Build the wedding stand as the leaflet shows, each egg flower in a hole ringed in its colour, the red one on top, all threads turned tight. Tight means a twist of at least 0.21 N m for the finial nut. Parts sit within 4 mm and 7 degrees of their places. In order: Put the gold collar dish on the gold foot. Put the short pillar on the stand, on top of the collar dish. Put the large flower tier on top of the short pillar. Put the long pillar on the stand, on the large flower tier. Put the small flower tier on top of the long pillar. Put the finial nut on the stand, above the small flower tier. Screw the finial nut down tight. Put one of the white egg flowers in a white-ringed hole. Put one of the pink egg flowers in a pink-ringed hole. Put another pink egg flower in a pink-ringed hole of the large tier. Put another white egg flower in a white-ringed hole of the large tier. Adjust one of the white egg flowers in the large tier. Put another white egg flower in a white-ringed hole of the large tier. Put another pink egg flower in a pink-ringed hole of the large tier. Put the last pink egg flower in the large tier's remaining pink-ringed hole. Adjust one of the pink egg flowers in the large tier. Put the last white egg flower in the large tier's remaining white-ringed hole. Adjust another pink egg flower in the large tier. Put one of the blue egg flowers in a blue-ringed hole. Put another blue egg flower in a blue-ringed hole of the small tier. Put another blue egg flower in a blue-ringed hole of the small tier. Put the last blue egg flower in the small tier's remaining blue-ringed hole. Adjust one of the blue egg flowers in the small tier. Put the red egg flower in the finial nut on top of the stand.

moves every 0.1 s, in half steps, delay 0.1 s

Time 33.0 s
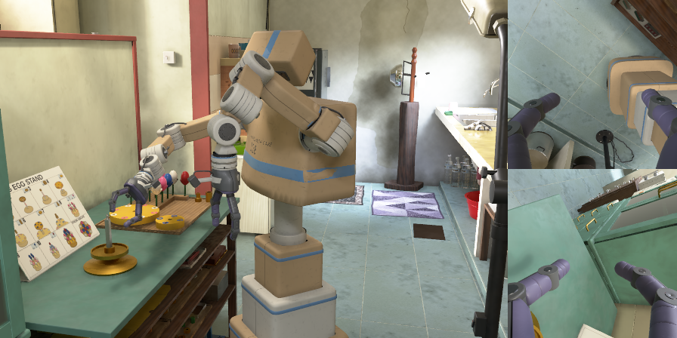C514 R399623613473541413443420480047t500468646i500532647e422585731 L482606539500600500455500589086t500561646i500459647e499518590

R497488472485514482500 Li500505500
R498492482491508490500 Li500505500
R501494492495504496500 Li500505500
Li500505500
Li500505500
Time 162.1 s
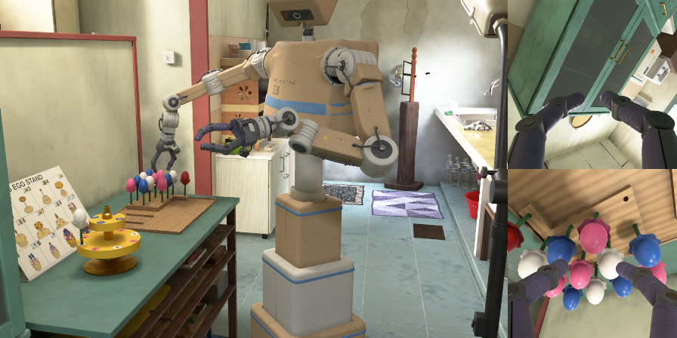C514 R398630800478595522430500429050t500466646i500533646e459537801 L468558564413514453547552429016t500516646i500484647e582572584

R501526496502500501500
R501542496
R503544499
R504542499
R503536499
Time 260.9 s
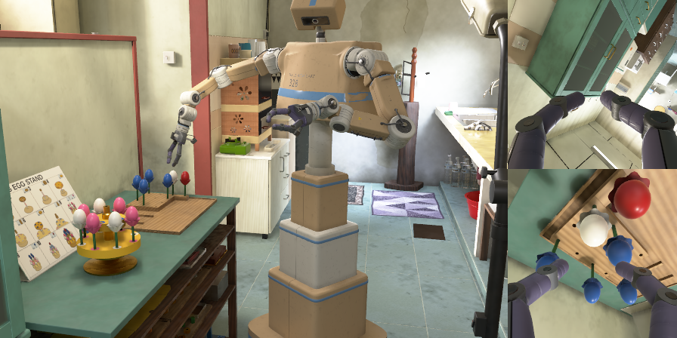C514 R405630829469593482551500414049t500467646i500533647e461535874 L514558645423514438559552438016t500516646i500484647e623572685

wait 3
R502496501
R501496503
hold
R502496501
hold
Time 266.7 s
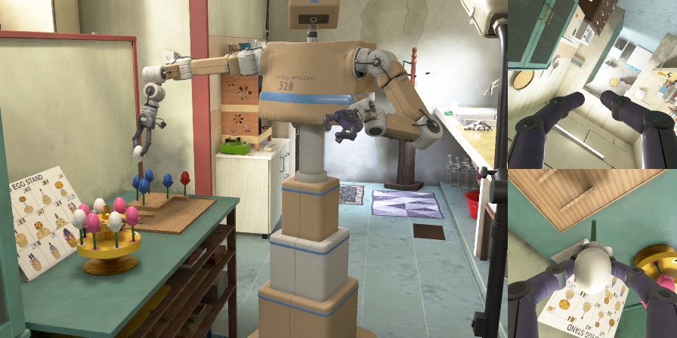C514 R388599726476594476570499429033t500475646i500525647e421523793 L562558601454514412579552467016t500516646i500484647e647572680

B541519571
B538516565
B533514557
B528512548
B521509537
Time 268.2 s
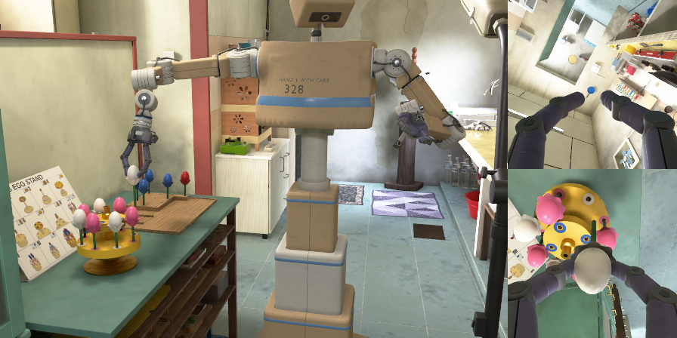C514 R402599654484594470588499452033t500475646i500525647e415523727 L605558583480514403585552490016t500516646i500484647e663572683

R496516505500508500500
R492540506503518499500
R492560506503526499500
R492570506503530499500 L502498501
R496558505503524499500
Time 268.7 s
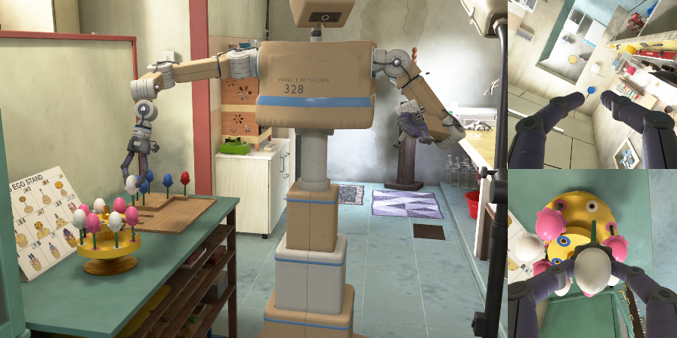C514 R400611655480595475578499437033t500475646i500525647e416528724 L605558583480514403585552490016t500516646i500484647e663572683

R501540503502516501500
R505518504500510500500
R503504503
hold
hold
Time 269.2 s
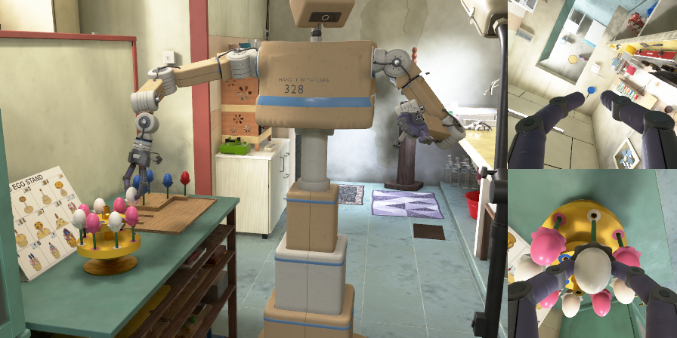C514 R400617655479595477572499431033t500475646i500525647e417530721 L605558583480514403585552490016t500516646i500484647e663572683

hold
hold
hold
R502494501
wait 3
R504508501501500503500
R504520501
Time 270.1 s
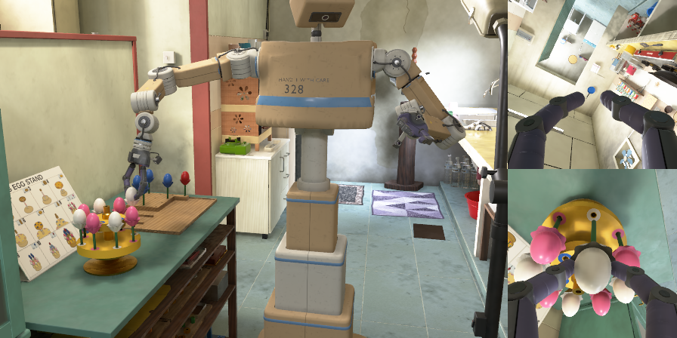C514 R400617655479595477572500431033t500475646i500525647e418531721 L605558583480514403585552490016t500516646i500484647e663572683

R504522501
R504520501
R503522503
R501522503
R502522501
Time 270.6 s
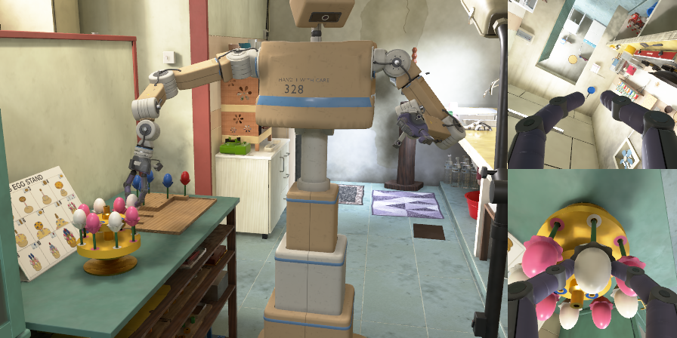C514 R400625655478595478572501431033t500475646i500525647e419534719 L605558583480514403585552490016t500516646i500484647e663572683

R502520501
R503512503
hold
hold
hold
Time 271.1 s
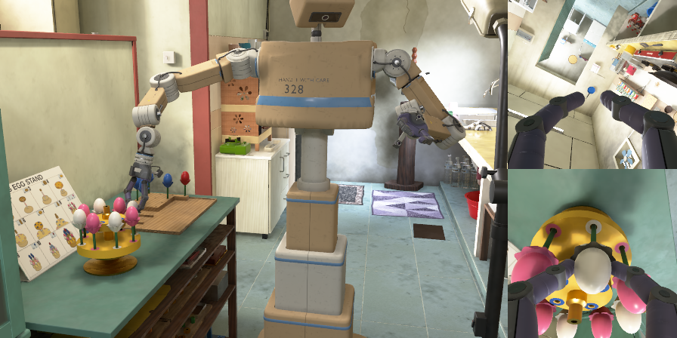C514 R400629655478595478572501431033t500475646i500525647e419536719 L605558583480514403585552490016t500516646i500484647e663572683

Rt500505499i500493499
R502494501t500502500i500497500
Rt500499500i500501500
R501490503t500497500i500503500
R501472503t500495499i500505499
R501448503t500492499i500507499
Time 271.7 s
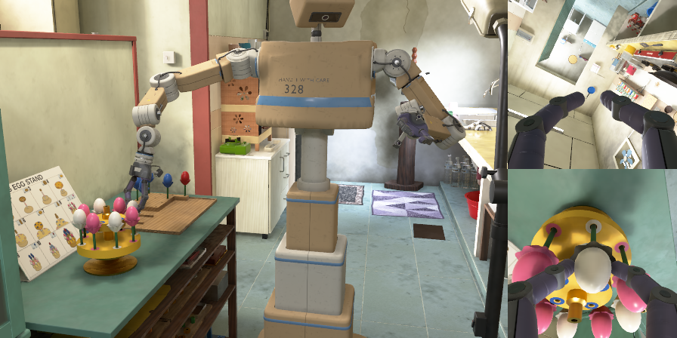C514 R400627655478595478572501431038t500473646i500527647e419535719 L605558583480514403585552490016t500516646i500484647e663572683

R503420503t500494500
R510404508i500503500
R530412529
R553428554
R573450571
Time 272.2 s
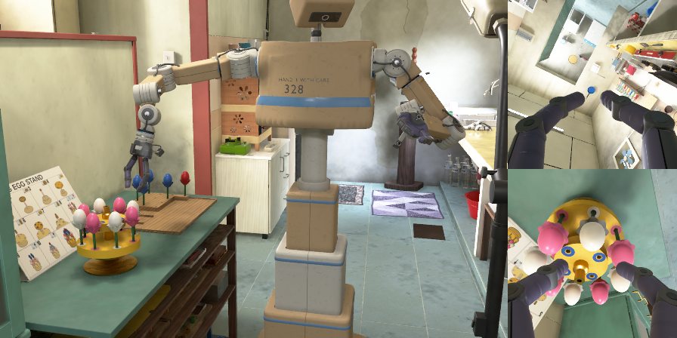C514 R404607659478595477572500431050t500466646i500533646e415526728 L605558583480514403585552490016t500516646i500484647e663572683

R580470580
R579480578
R571482571
R554486552
R538490536
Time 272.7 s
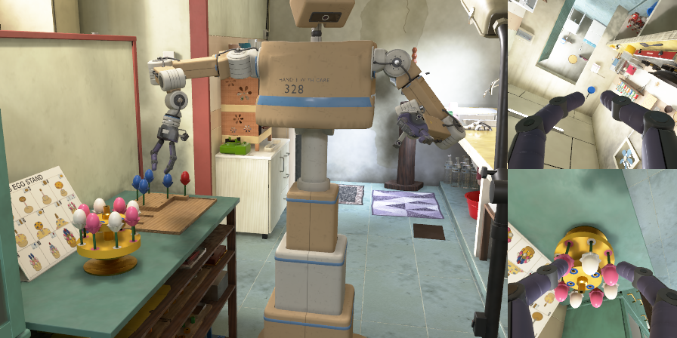C514 R423600678477595477572501431050t500466646i500533647e414522738 L605558583480514403585552490016t500516646i500484647e663572683

R521494520
hold
hold
R501498503
R500500500
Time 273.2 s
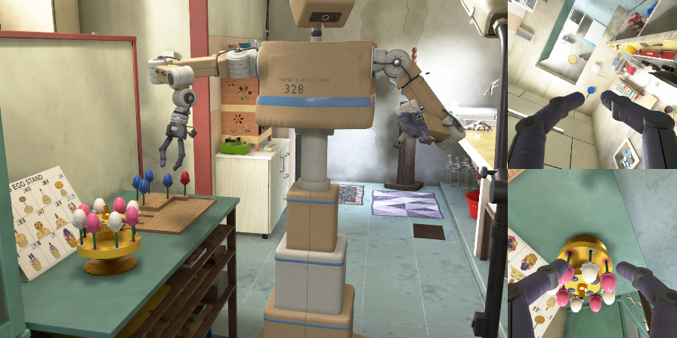C514 R426599681478595478572501431050t500466646i500533647e414522738 L605558583480514403585552490016t500516646i500484647e663572683

R491514484500496500500
R481532462500494500500e501510477
R466550438500492500500e505520461
R454558417500490500500e507528448
R446550404498488499500
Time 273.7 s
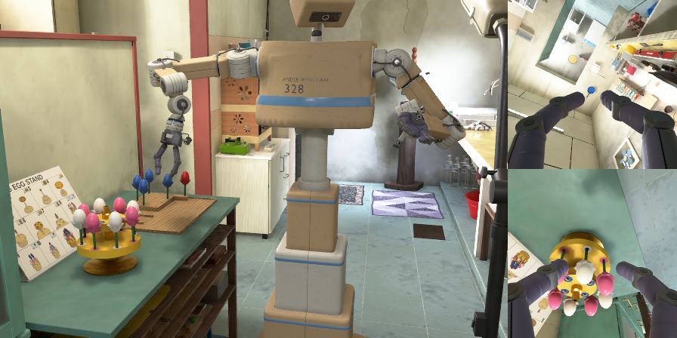C514 R420608671479595478575501434050t500466646i500533647e415526730 L605558583480514403585552490016t500516646i500484647e663572683

R441536395497486501500
R441518393497486501500
R446500399497488501500
R459490421497492501500
R473488449497494501500
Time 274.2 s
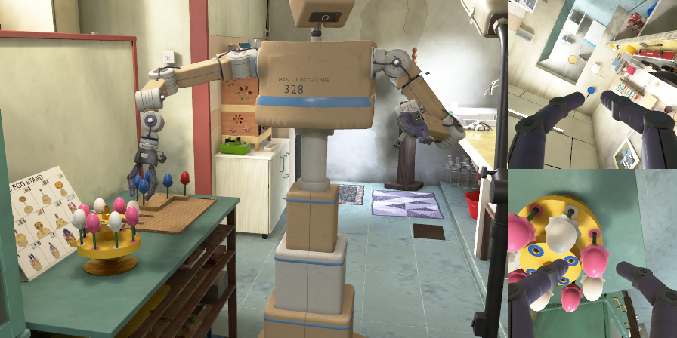C514 R405615643483596476582500443050t500466646i500533647e421531710 L605558583480514403585552490016t500516646i500484647e663572683

R488490475
hold
hold
hold
B501500500
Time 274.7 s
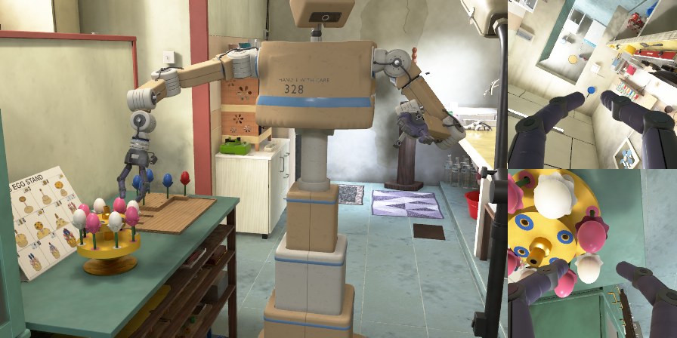C514 R403614638483595474583500445050t500466646i500533647e423531707 L605558583480514403585552490016t500516646i500484647e663572683

B505496495
B514489488
B523483480
R492502497500500500500 B529478473
B534473469
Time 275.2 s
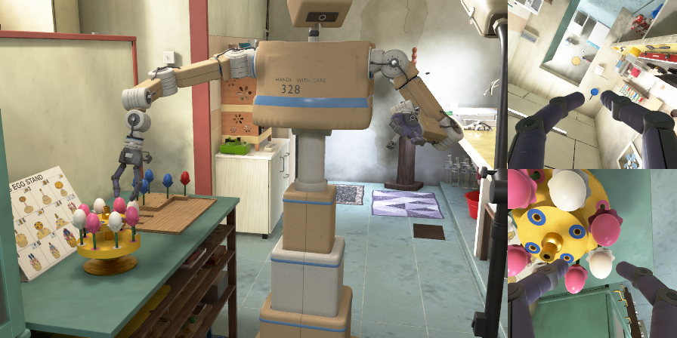C514 R392614639482595475581500441050t500466646i500533647e414531707 L592558575476513404584552486016t500516646i500484647e651572670

R499498504 B536471468
B535473469
B530477473
B524482478
B514489487
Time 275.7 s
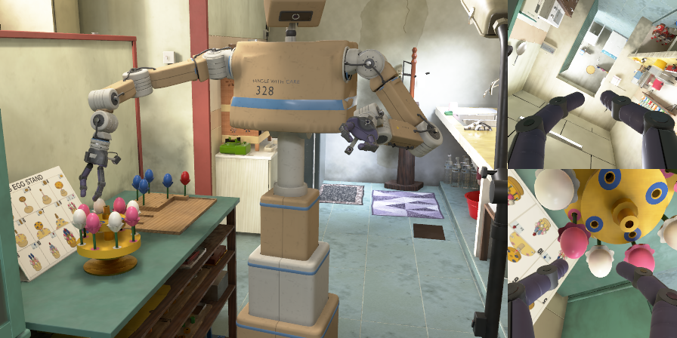C514 R364615644479595477574500433050t500466646i500533647e395531710 L556559558466514407582552477016t500516646i500484647e628572648

hold
hold
hold
hold
hold
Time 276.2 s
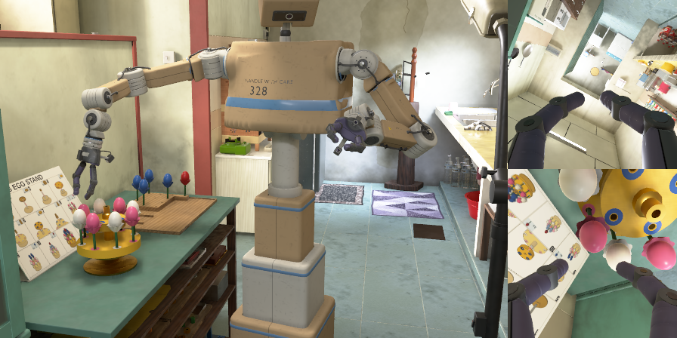C514 R362614646479595477573500431050t500466646i500533647e393531710 L552558557464513408582552476016t500516646i500484647e626572646

hold
hold
hold
hold
hold
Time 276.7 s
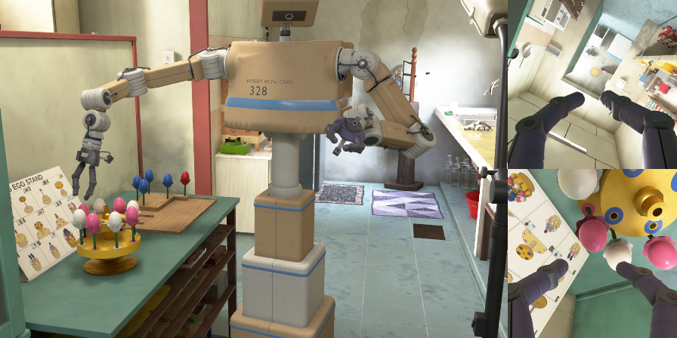C514 R362614646479595477573500431050t500466646i500533647e393531710 L552558557464514408582552476016t500516646i500484647e626572646

R505516504
R506536506
R506546506
R505546504
R503540503
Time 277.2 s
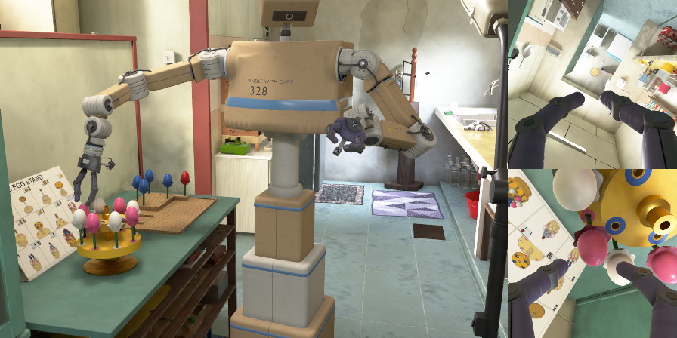C514 R362622646479595478573500431050t500466646i500533647e395536709 L552558557464514408582552476016t500516646i500484647e626572646

R503532503
R503518503
hold
R501496503
hold
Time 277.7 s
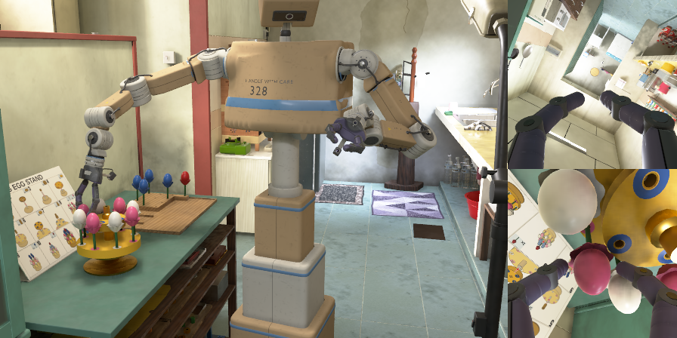C514 R362629646479595478573500431050t500466646i500533647e396538708 L552558557464514408582552476016t500516646i500484647e626572646

Rt500506500i500494500
Rt500512500i500488500
Rt500512500i500488500
Rt500505500i500495500
Rt500503498i500495498
Rt500505498i500492497
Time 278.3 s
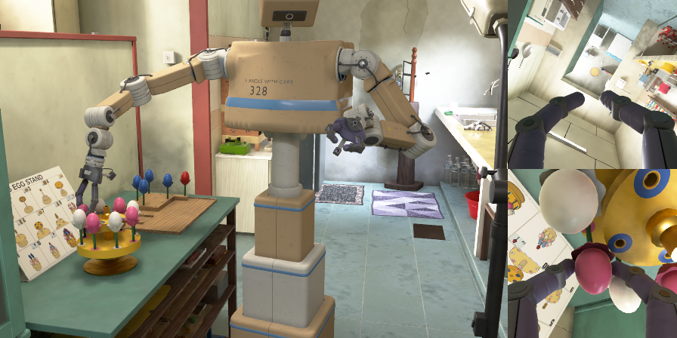C514 R362629646479595478573500431035t500474646i500525647e396538708 L552558557464514408582552476016t500516646i500484647e626572646

hold
R501496504496500499500t500508498i500491498
R499494508493500496500
R499494510491500495500
R497496509493500496500
R497496509493500496500
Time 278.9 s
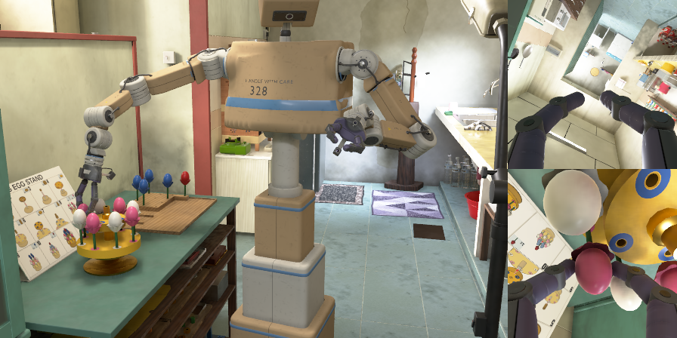C514 R362628647481595473573495431034t500475646i500525647e395538712 L552558557464514408582552476016t500516646i500484647e626572646

R497494508493500496500
hold
hold
hold
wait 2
R502498505
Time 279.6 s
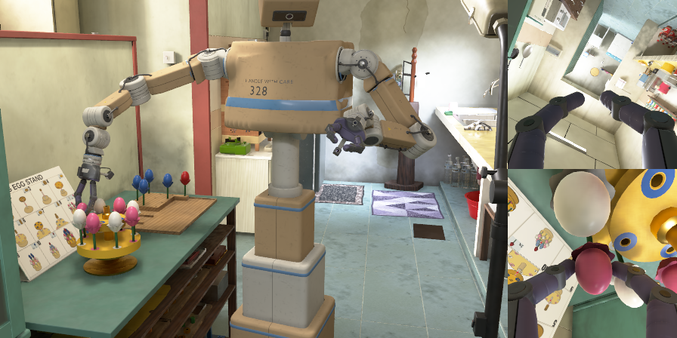C514 R361628648484594470573491432034t500475646i500525647e394538714 L552558557464514408582552476016t500516646i500484647e626572646

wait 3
Rt500503499i500495499
Rt500500499i500499500
Rt500498500i500502500
Rt500497500i500504500
Ri500503500
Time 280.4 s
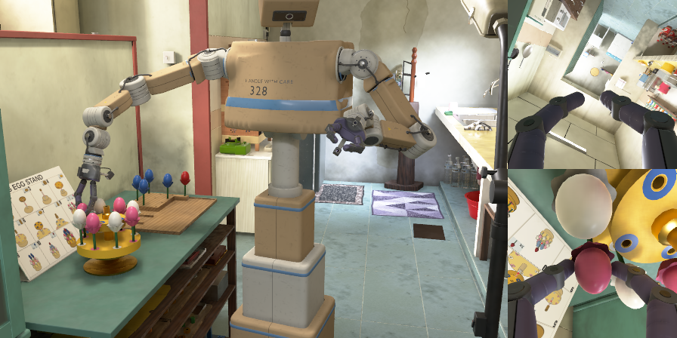C514 R361628649484594470573491432037t500473646i500527647e394538714 L552558557464514408582552476016t500516646i500484647e626572646

Rt500498500
hold
hold
hold
hold
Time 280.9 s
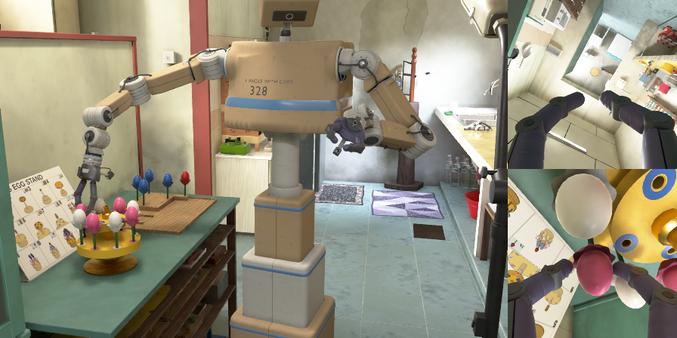C514 R361628649484594470573491432041t500471646i500529647e394538714 L552558557464514408582552476016t500516646i500484647e626572646

hold
Rt500495500i500504500
R504494501
hold
R501490503t500499500
R501470503
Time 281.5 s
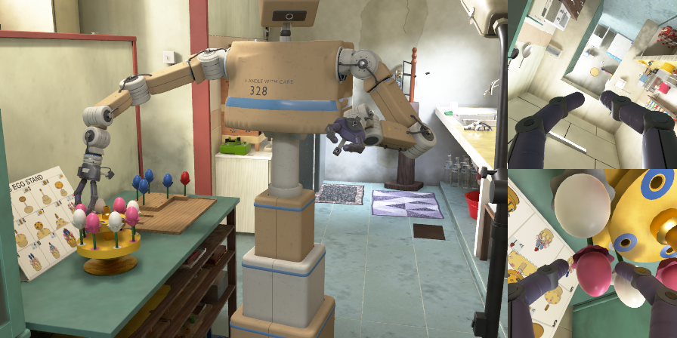C514 R361628649484594470573491432049t500466646i500532647e394538714 L552558557464514408582552476016t500516646i500484647e626572646

R503444503
R505416504
R509396510
R533408534
R557428564
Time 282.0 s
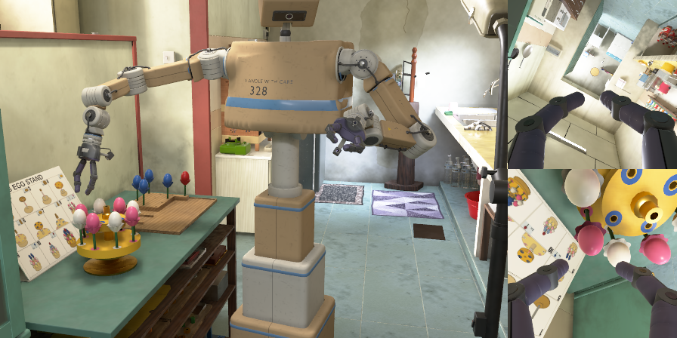C514 R364607652483594470572491432049t500467646i500533647e390528724 L552558557464514408582552476016t500516646i500484647e626572646

R567454578
R567468578
R555480563
R539488541
R521494520
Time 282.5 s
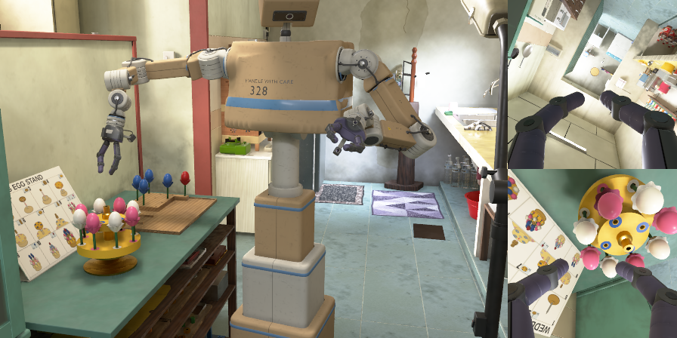C514 R378599669483594470572491432049t500467646i500533647e389522742 L552558557464513408582552476016t500516646i500484647e626572646

R508496507
R503496503
hold
R500498500
R490508486502500501500
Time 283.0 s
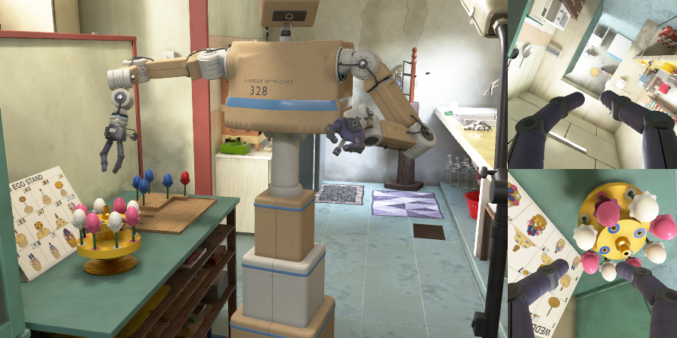C514 R378599669484594470572491432049t500467646i500533647e390522743 L552558557464514408582552476016t500516646i500484647e626572646

R477518469503500503500
R460530449505500504500e497522434
R449540434507500504500e501526410
R446542429506500506500e508528401
R449538434506502508500e516524404
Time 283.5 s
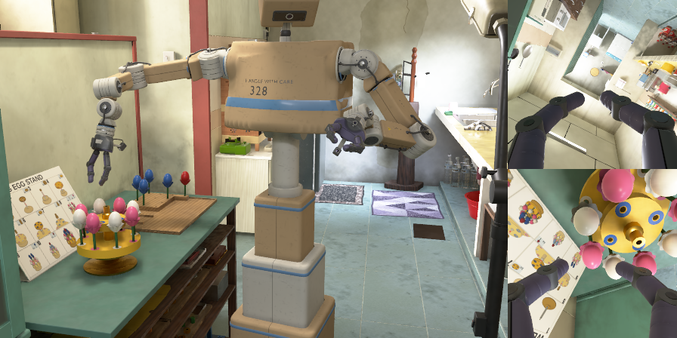C514 R367609655482595475573496432049t500467646i500533647e390528724 L551559557464514408582552476016t500516646i500484647e626573646

R460530450
R475518468502500505500
R490506486
hold
hold
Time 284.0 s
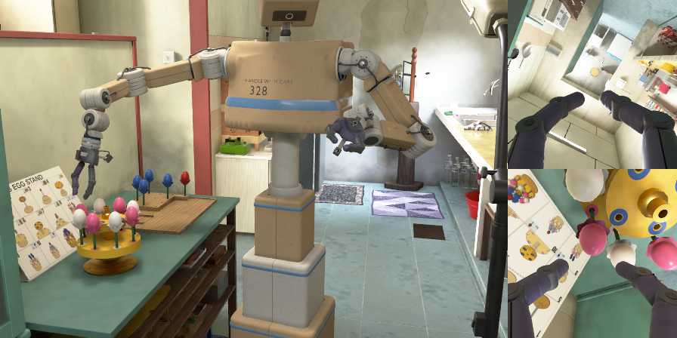C514 R360614647479595477573500431049t500467646i500533647e393531711 L552558557464514408582552476016t500516646i500484647e626572646

R500518500
R500538500
R503546499
R502544501
R502540501
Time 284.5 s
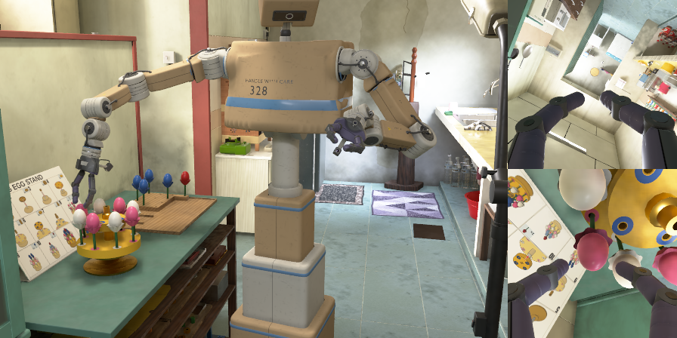C514 R360624646479595478573500431049t500467646i500533647e395536708 L552558557464514408582552476016t500516646i500484647e626572646

R503532503
R505518504
hold
hold
hold
Rt500512500i500488500
